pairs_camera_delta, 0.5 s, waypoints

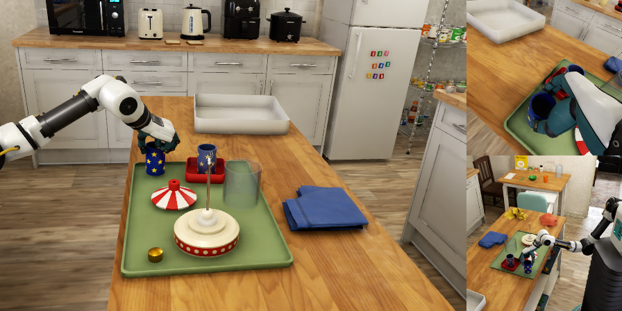R -213 -19 1108, -23 67 70, 90 -13 42, 47, tips 15 15 124, 24 76 126, 6 77 125, -10 40 60, -20 39 55. Base. Camera 535, 6 -91 -41

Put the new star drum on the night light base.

position x=+19 y=-70 z=-58 grip=-15 thumb thumb_x=+1 thumb_y=+15 thumb_z=-2 index index_x=-1 index_y=-7 index_z=-1 middle middle_x=+0 middle_y=-8 middle_z=-2 ring ring_x=+0 ring_y=+1 ring_z=-3 little little_x=+0 little_y=+0 little_z=-2 | base forward=+0 left=+0 turn_left=+0.0
